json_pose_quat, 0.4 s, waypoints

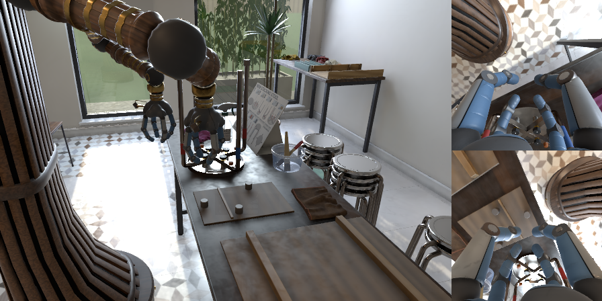R 510 -173 202, 0 0 -100, -31 95 1, 40, tips 0 -30 179, 29 0 179, 0 30 178, -30 0 179. L 392 292 109, 0 0 -100, -26 96 0, 51, tips 0 36 179, 36 0 178, 1 -36 179, -36 0 179. Base. Camera 301 -1199 685, 24 88 -40, 96 -26 1
{"right": {"position": [0.510, -0.173, 0.202], "rotation": [0.001, 0.159, -0.987, -0.002], "gripper": 0.040, "thumb": [0.000, -0.030, 0.179], "index": [0.029, 0.000, 0.179], "middle": [0.000, 0.030, 0.178], "ring": [-0.030, 0.000, 0.179]}, "left": {"position": [0.392, 0.292, 0.109], "rotation": [0.001, -0.133, 0.991, -0.001], "gripper": 0.051, "thumb": [0.000, 0.036, 0.179], "index": [0.036, 0.000, 0.178], "middle": [0.001, -0.036, 0.179], "ring": [-0.036, 0.000, 0.179]}, "base": [0.000, 0.000, 0.000]}

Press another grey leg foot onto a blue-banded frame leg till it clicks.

{"right": {"position": [0.503, -0.182, 0.076], "rotation": [0.001, 0.172, -0.985, -0.002], "index": [0.030, 0.000, 0.179], "middle": [0.000, 0.030, 0.179]}, "left": {"middle": [0.001, -0.036, 0.178]}}
